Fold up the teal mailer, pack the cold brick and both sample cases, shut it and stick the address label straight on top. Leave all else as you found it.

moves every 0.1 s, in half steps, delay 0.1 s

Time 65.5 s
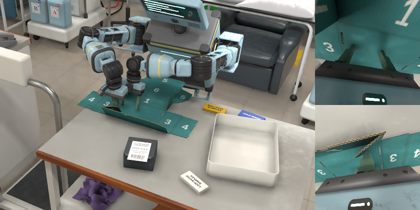C533 R464769648504600508410500543000e424711713 L478778665488597477590501457071e558716655

R484438510489500504500e490460529
R489466504e495474518
R494490499e499492506
R496504497500500500500e500502498
hold
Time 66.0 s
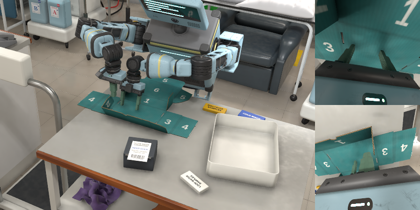C533 R461755651500600500410500544000e422703719 L478778665488597477590501457071e558716655

hold
hold
hold
hold
L521496505500500498486
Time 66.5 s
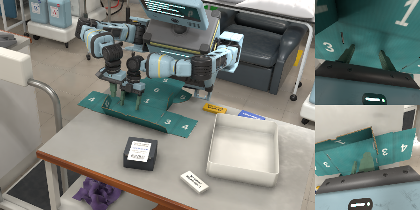C533 R461755651500600500410500544000e422703719 L478778665488597477590501457071e558716655

L547466513500500498470
L570440494502500498500
L587434473507500497474
L596440454511500496500
R502502500502500500516 L594446441513500494487
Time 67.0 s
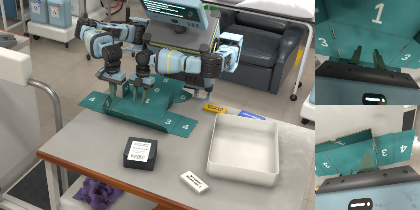C533 R461755651500600499410501544000e421703719 L492767664490597479590500457027e570710650

R512506512 L582454425513500494500
R527510524500500500537 L566462409511500494495
R537516534 L538476394511500494500
R543524539500500500521 L515488387511500494500
R546548541 L501494383511498494500
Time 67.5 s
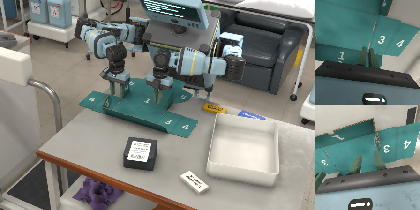C533 R465757654500600500410500543036e421703720 L510756644494599489590500457008e591709645

R546572543 L497498384509500495491
R533576533 L496510394507500495500
R521570519e499522492 L498524405505500495500
R511554510 L498548431503500496500
R504538503500500500503 L502570460
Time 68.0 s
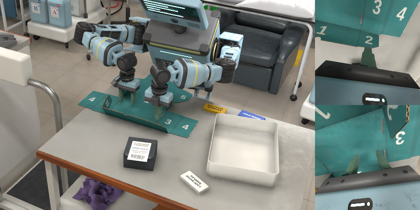C533 R476774664500600500410500544050e420709718 L511757612500600500590500457000e580713646

R500526500 L503582478
R500522500 L504580486
R500526500 L501556492
L499524496
hold
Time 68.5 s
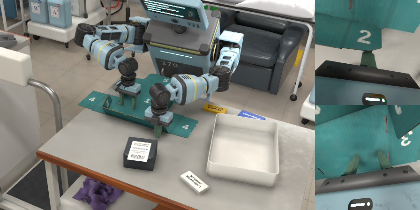C533 R476779665499600499410499543053e420711717 L512775605500600500590500457000e578723645

L498502498
hold
hold
L496502497
L497502495
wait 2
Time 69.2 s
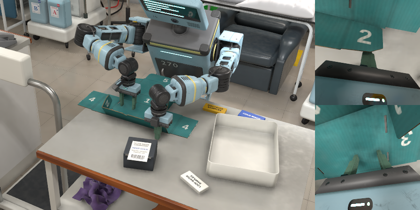C533 R476779665499600499410499543053e420711717 L511777605500600499590500457000e577723645

L509502524e527492492
L519502549502500500500e556486488
L521494560e556490488
L513490563e544492492
L502496565e529492496
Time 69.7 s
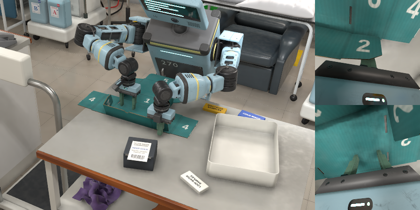C533 R476779665499600499410499543053e420711717 L514776614500600500590500457000e586721643

L492500566
L478504565
L467508562
L456508552
L440508550
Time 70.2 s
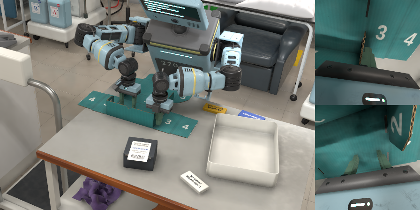C533 R476779665499600500410499543053e420711717 L512775630500600499591499458000e589720643

L433506530
L439504499
L450504482
L459502478
L476502484
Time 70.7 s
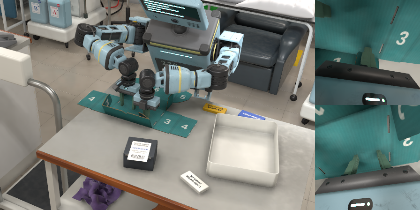C533 R477779665499600500410499543053e420711717 L498777637500600500590500457000e574721647

hold
L499502494498500502500
L499502494
hold
L499498494
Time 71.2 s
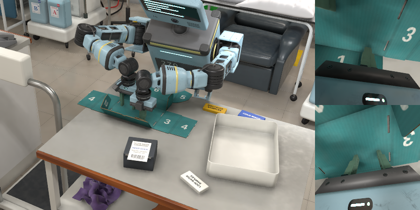C533 R477779665499600499410499544053e420711717 L494777635500600500590500457000e571722648

L501482496
L506462499
L514438498
L519422495
L519424495
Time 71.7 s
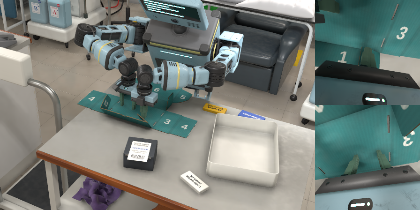C533 R477779665499600499410499544053e420711717 L496768635500600500590500457000e572717648

L517436494
L511464496
hold
hold
hold
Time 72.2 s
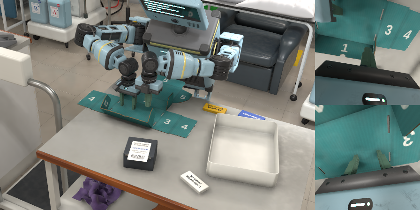C533 R477779665499600499410499544053e420711717 L500754634500600500590500457000e575711648

hold
hold
hold
hold
L510498518498476500515e516486498
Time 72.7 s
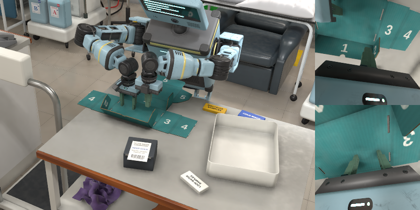C533 R477779665499600499410499544053e420711717 L500755634500600500590500457000e575711648

L523492538498450502534
L533488551495436505500
L536490556495430505533
L538490558497426506500
L538490558497424508525
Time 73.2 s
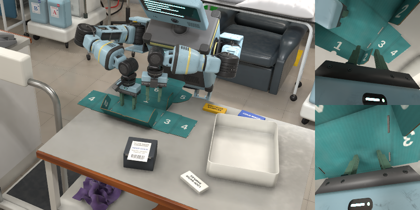C533 R477779665499600499410499544053e420711717 L505753643498600496600501493041e585706646

L542494559497424508500e544472503
L542498557499426508525e542468506
L544500555499426508500
L545506553499426510521
L542524547499432510500
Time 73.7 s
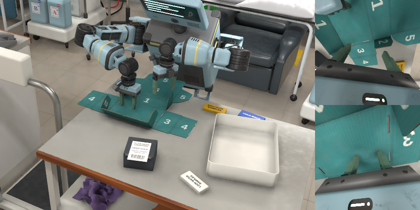C533 R477779665499600499410499544053e420711717 L517751660495599491580509559092e596699647

L535544538501442508500
L519562519501466504500e507512495
L504568503502488500500
L498546498
L498516498500500500500
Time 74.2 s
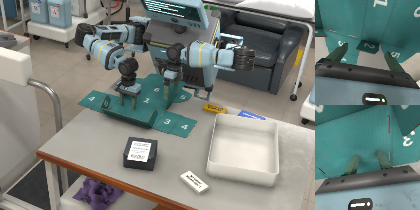C533 R477779665499600499410499544053e420711717 L526763670494599487542514590108e600700647

hold
hold
hold
hold
R498526500513500492500 L491506480
R496526499526500486500 L487506468500498500500
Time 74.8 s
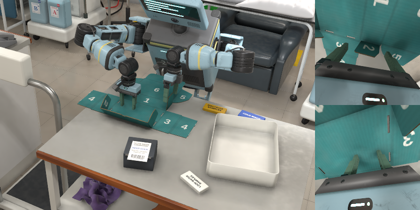C533 R477779665499600499410499544053e420711717 L526765670494599487542514590108e600701646

R498526498533500483500 L487496468
R496526497531500482500 L488482474498500502500
R498528498518500489500 L488476474496500501500
R498530500 L486474470496500501500
L483476465495500503500
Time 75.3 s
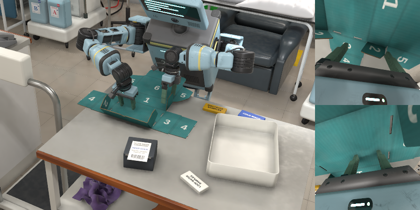C533 R477778665510597522410499544053e423715713 L524763664493599486542515590108e600701646

L482478459495500503500
R498530502503498496500 L478482454494498501500
L477486450494498501500e489490504
L477494448493500503500
L477502448491500505500
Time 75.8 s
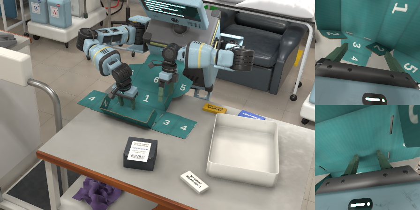C533 R477778664510597522410499544053e423715713 L519755654493598484541518589109e599699647

L476508446
L476516444491500503500
L477526448491500503500
L480534455
L486536470502500498500
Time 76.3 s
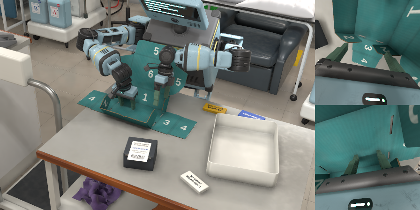C533 R477778664510597522410499544053e423715713 L514754642491598481541521589107e596701647

L494536485511500494503
L502534500511502494500
L507534509509502495486
L508534513507500495500
R498522502 L506532511505500497477
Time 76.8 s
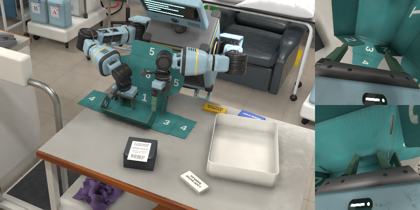C533 R477778664510597523410499544053e423715713 L513757640495600492542509590102e593704646

R494488499498498498500 L504532511505500497500
R488444496494498501497 L505530507503500496490
R485398494491498503500 L505532507
R478382497491500505486e498438526 L503532505
R448408508489500504500e479452547 L503536505
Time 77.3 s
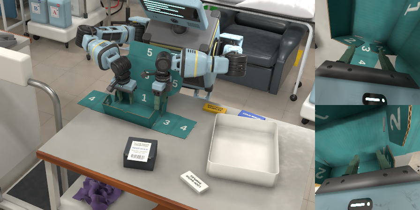C533 R474767664509598519410500544050e422710715 L514758642498600496542505591068e593705646

R413442526489500504484e457478568 L503538505
R391474538491500503500e445500583 L501540504
R385496541491500503488
R384514543491498505500
R388530544493500505497
